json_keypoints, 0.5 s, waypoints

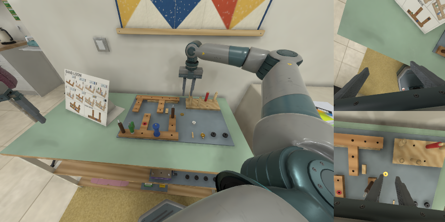R 600 -442 173, -1 1 -100, -59 -81 0, 37. L 632 336 252, 0 0 -100, 0 -100 0, 128. Base. Head -28 43. Camera 126 -39 588, 64 -34 -69, -47 -88 0
{"right": {"points": [600.7, -442.8, 292.8, 616.8, -419.2, 172.9, 583.4, -464.8, 172.8]}, "left": {"points": [631.9, 335.6, 371.8, 631.7, 261.5, 251.9, 631.6, 409.5, 251.8]}, "base": [0.0, 0.0, 0.000], "head": [-0.488, 0.756]}

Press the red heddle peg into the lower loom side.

{"right": {"points": [611.5, -650.0, 281.9, 626.5, -626.0, 161.9, 596.2, -673.8, 161.9]}, "left": {"points": [631.8, 335.5, 371.8, 631.7, 261.4, 251.9, 631.6, 409.4, 251.8]}, "base": [0.0, -0.1, 0.000]}
